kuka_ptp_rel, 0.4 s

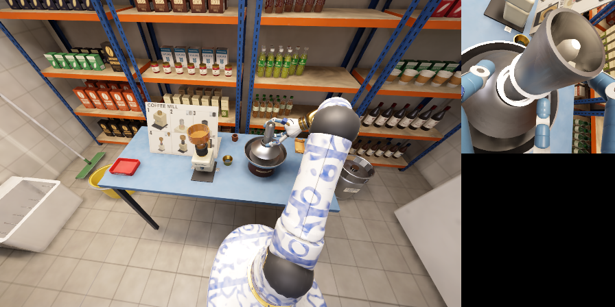R joints 30 40 -8 82 56 79 -36, 584 -138 222, 35 69 -64, 91 -41 5, 74, tips 0 -65 147, 44 26 147, -12 15 146. Torso joints 529. Base. Camera 18 140 753, 67 -10 -74, -14 -99 0

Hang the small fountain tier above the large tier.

PTP_REL {A1 0.26, A2 -0.09, A3 -2.26, A4 -1.67, A5 0.18, A6 3.00, A7 0.07}
GRIP(126.0)
SET_thumb({thumb_x 0.0, thumb_y -9.8, thumb_z 0.2})
SET_index({index_x 9.9, index_y 5.6, index_z 0.4})
SET_middle({middle_x -32.7, middle_y 14.2, middle_z 0.6})
